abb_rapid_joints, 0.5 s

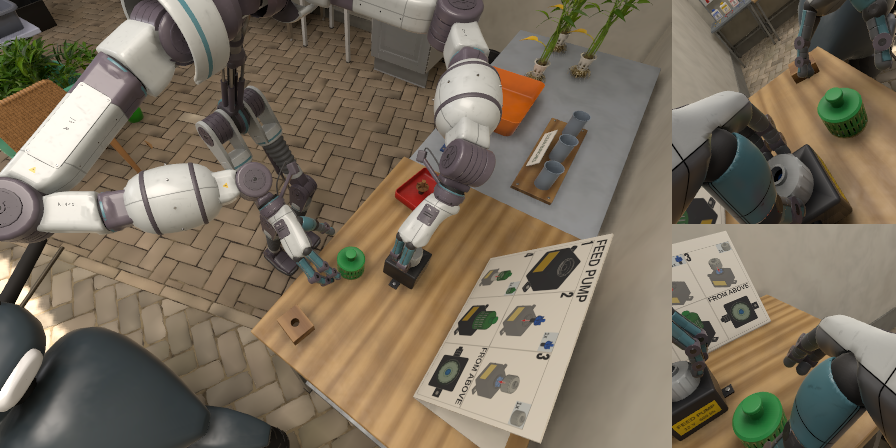R joints 27 77 -38 141 3 -66 140, 549 -303 944, 52 43 -74, 64 -77 0, 109, tips 22 -7 153, 29 122 154, 6 122 154. L joints 103 15 -96 79 107 -51 -40, 708 -188 949, 1 0 -100, 9 100 0, 49, tips 22 -22 153, 30 -92 155, 6 -92 155. Torso joints 499. Base. Camera 820 -619 1674, -35 44 -82, 81 58 -3
T_ROB_R: MoveAbsJ [26.9,76.9,-38.3,140.6,2.8,-66.2,139.8], vmax, fine, tool0;
T_ROB_R: g_MoveTo 108.8;
T_ROB_R: Set_thumb [21.8,-6.9,152.8];
T_ROB_R: Set_index [29.5,122.1,154.4];
T_ROB_R: Set_middle [5.9,122.4,154.4];
T_ROB_L: MoveAbsJ [103.0,15.3,-95.7,79.1,107.1,-50.5,-40.3], vmax, fine, tool0;
T_ROB_L: g_MoveTo 49.2;
T_ROB_L: Set_thumb [22.4,-22.2,153.1];
T_ROB_L: Set_index [30.2,-92.0,154.5];
T_ROB_L: Set_middle [5.6,-91.6,154.5];
Set_torso [498.7];
Set_base [0.0,0.0,0.0];

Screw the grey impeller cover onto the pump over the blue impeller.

T_ROB_R: MoveAbsJ [26.9,76.9,-38.3,140.5,2.8,-66.1,139.8], vmax, fine, tool0;
T_ROB_R: g_MoveTo 109.1;
T_ROB_R: Set_thumb [21.8,-7.2,152.8];
T_ROB_R: Set_index [29.5,122.2,154.3];
T_ROB_R: Set_middle [5.8,122.8,154.4];
T_ROB_L: MoveAbsJ [100.4,1.3,-89.9,53.4,118.9,-87.7,-97.5], vmax, fine, tool0;
T_ROB_L: g_MoveTo 34.1;
T_ROB_L: Set_thumb [23.0,-56.9,144.1];
T_ROB_L: Set_index [29.2,-68.1,148.5];
T_ROB_L: Set_middle [6.3,-79.5,151.1];
Set_base [-0.1,-0.1,0.0];
